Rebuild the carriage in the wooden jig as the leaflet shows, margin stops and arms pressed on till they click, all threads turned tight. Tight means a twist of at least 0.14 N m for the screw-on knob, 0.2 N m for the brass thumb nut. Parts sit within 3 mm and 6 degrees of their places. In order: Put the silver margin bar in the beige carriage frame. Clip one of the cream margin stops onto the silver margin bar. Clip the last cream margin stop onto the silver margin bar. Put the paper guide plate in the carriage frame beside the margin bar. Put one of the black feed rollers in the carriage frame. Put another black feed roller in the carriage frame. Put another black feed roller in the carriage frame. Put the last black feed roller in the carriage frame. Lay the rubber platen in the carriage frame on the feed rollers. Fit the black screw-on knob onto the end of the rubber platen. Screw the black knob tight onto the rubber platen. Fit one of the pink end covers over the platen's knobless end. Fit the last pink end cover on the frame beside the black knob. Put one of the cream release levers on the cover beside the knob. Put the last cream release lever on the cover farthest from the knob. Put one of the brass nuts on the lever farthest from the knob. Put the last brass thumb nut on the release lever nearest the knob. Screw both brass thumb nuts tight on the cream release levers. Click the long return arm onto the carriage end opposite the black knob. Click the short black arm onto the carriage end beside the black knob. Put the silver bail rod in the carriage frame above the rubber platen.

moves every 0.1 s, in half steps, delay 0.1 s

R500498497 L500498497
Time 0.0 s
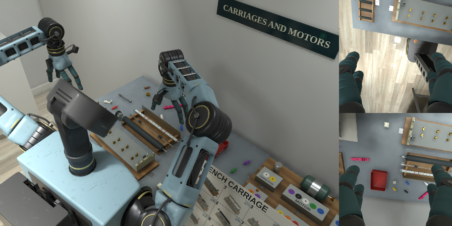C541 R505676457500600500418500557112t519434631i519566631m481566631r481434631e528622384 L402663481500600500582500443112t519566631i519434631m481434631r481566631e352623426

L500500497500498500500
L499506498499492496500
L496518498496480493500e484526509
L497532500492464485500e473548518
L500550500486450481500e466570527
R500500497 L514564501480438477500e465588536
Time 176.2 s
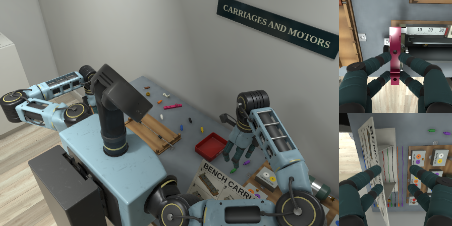C541 R559674402500600500572500569044t518470631i519530631m481530631r481470631e572634328 L419726506500600499572500430009t518512631i519487631m481487630r481512630e365671452

L512502489
L512500489503502500500
L512500489
L509500492
L505500494
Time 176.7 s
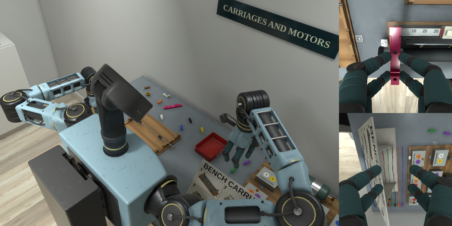C541 R559674402500600500572500569044t518470631i519530631m481530631r481470631e572634328 L422726504500600501571501430009t518512631i519487631m481487630r481512630e365670452

L501502496
L500506497
L500510497
L500512497
L500512497
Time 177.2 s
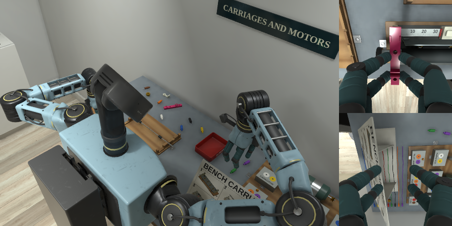C541 R559674402500600500572500569044t518470631i519530631m481530631r481470631e572634328 L422728504500600501571501430009t518512631i519487631m481487630r481512630e365670452

L498512499
L498512499
L500512500
L501510498
L500510497
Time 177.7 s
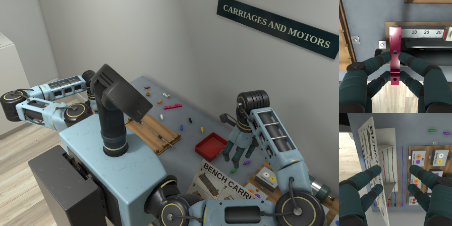C541 R559674402500600500572500569044t518470631i519530631m481530631r481470631e572634328 L422731504500600501571501430009t518512631i519487631m481487630r481512630e365670453

L500512497
L500512497
L500512497
L500512497
L500512497
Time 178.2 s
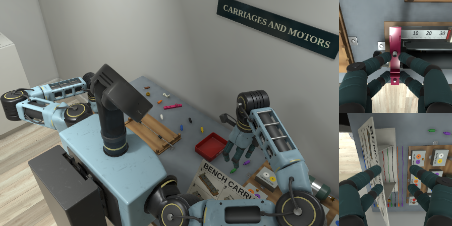C541 R559674402500600500572500569044t518470631i519530631m481530631r481470631e572634328 L422734504500600501571500430009t518512631i519487631m481487630r481512630e365670453

L501512498
L500508500
L498506499t501476488
L498498499
hold
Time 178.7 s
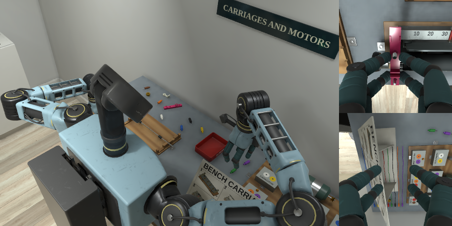C541 R560674402500600500572500569044t518470631i519530631m481530631r481470631e572634328 L422735504500600501571501430009t519512631i519487631m481487630r481512630e365669453

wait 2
L500500497
hold
Lt500481491i500529483m500528483r500472483
Lt500493498i500511496m500510496r500490496
L500498497t500501500i500499500m500499500r500501500
Lt500503500i500497500m500497500r500503500
Lt500505500i500496500m500496500r500505500
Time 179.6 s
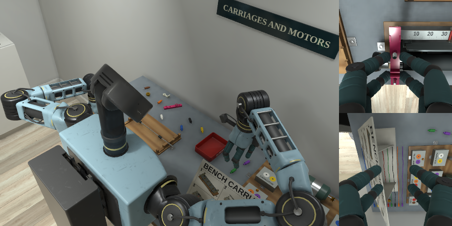C541 R560674402500600500572500569044t518470631i519530631m481530631r481470631e572634328 L422734504500600501571501430012t519513631i519485631m481485631r481514631e365669453

Lt500512500i500490500m500489500r500512500
Lt500514499r500513500
Lt500512499i500494499m500494500r500513500
Lt500506499m500499500r500505500
Lt500499501r500499501
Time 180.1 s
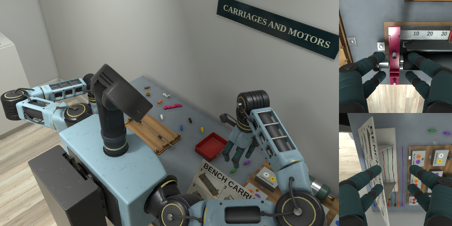C541 R560674402500600500572500569044t518470631i519530631m481530631r481470631e572634328 L422734504500600501571501430037t519529630i519475631m481475631r481528631e365669453

Lt500496501r500497500
hold
Lt500492498i500513497m500513497r500487497
Lt500484495i500526491m500525491r500474491
Lt500501501i500498501m500498501r500501501
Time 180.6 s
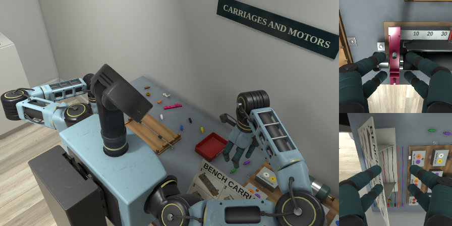C541 R560674402500600500572500569044t518470631i519530631m481530631r481470631e572634328 L422734504500600501571500430025t519522630i519481629m481481630r481520630e365669453

Lt500506502m500490503
L500494497i500487503m500487503r500512503
L500480497i500493501m500493501r500507501
L503464497502498501500i500498500m500498500r500502500
L520450501500486500500
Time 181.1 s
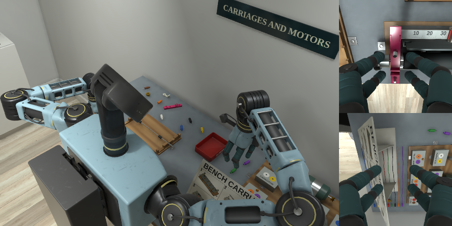C541 R560674402500600500572500569044t518470631i519530631m481530631r481470631e572634328 L422733504500600501571501430033t519524631i519475631m481475631r481525631e365669453

L543444504500472500500i500501500
L579458510500450500500
L607478514500432500500
L624498515500418500500
L628506516500410497500
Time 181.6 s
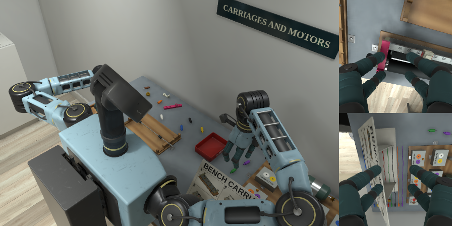C541 R559674402500600500572500569044t518470631i519530631m481530631r481470631e572634328 L435725506499600501589501454033t519525631i519475631m481475631r481525631e369668462

L624508515501406498500
L618508513501404498500
L614506512501404498500
L611508512503404497500
Re500500500 L608506513503404497500e596484559
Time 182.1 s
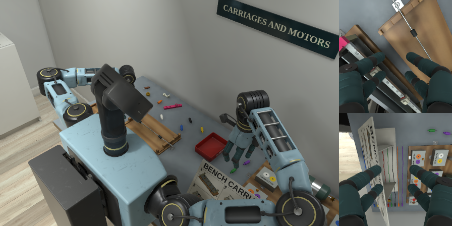C541 R559674402500600500572500569044t518470631i519530631m481530631r481470631e572634328 L463727510499600500596501526033t519525631i519476631m481475631r481525631e391664486

L608506513503404497500
L607506514501404498500
L608506513501404498500
L610508514501404498500
L612508513501404498500
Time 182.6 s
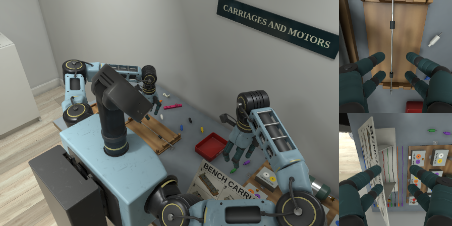C541 R560674402500600500572500569044t518470631i519530631m481530631r481470631e572634328 L486728513499600500557501582033t519525631i519476631m481475631r481525631e413662496

L618508516501404498500
L623508517501404498500e626500506
L627510518503408497500
L626516516503414497500
L605528513503432497500
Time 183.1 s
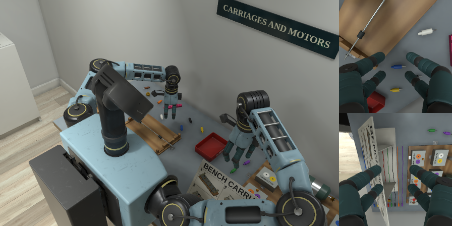C541 R560674402500600500572500569044t518470631i519530631m481530631r481470631e572634328 L509730516499600500499500600033t519525631i519476631m481475631r481525631e434662497

L578538509501450498500
L542532505501472498500
hold
L500506503
hold
